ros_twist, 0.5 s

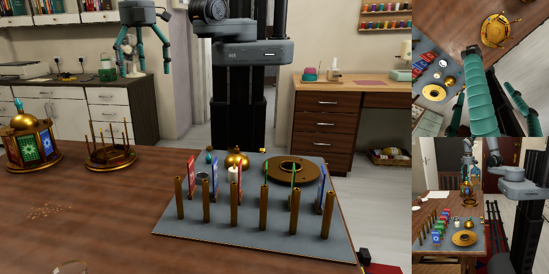R 353 -290 307, -1 0 -100, -16 -99 0, 128. Base. Camera 1176 -21 430, -92 -10 -37, -9 100 -4

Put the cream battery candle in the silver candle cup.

twist: {linear: {x: 0.088, y: 0.205, z: -0.063}, angular: {x: 0.00, y: 0.00, z: -0.25}}
gripper: {position: 0.076}
cmd_vel: {linear: {x: 0.000, y: 0.000}, angular: {z: 0.000}}
